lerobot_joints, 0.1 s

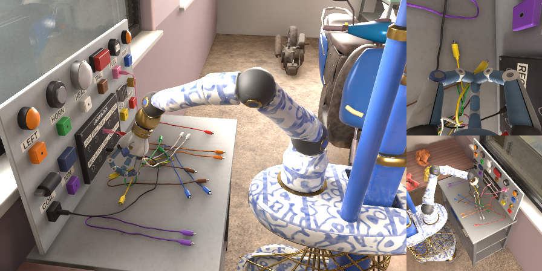R joints -51 45 -63 99 75 51 -9, 634 122 71, 43 23 -87, 78 -58 23, 0, tips 0 -8 133, 7 3 130, -6 5 134. Torso joints 420. Base. Camera 264 972 742, 11 -85 -51, -99 -13 1
{"j1.pos": -50.9, "j2.pos": 44.9, "j3.pos": -62.7, "j4.pos": 99.1, "j5.pos": 74.8, "j6.pos": 50.6, "j7.pos": -8.9, "grip.pos": 0, "thumb_x.pos": 0.0, "thumb_y.pos": -7.8, "thumb_z.pos": 132.5, "index_x.pos": 7.0, "index_y.pos": 3.4, "index_z.pos": 129.6, "middle_x.pos": -5.8, "middle_y.pos": 5.5, "middle_z.pos": 133.6, "t1.pos": 419.9, "forward.pos": 0.0, "left.pos": 0.0, "turn_left.pos": 0.0}

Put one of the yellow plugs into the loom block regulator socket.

{"j1.pos": -56.3, "j2.pos": 47.4, "j3.pos": -66.9, "j4.pos": 101.9, "j5.pos": 78.0, "j6.pos": 43.2, "j7.pos": 6.1, "grip.pos": 3, "thumb_x.pos": 0.0, "thumb_y.pos": 7.2, "thumb_z.pos": 121.5, "index_x.pos": -7.0, "index_y.pos": -4.6, "index_z.pos": 117.6, "middle_x.pos": 15.2, "middle_y.pos": -8.5, "middle_z.pos": 113.6, "t1.pos": 420.4, "forward.pos": 0.1, "left.pos": 0.0, "turn_left.pos": 0.0}
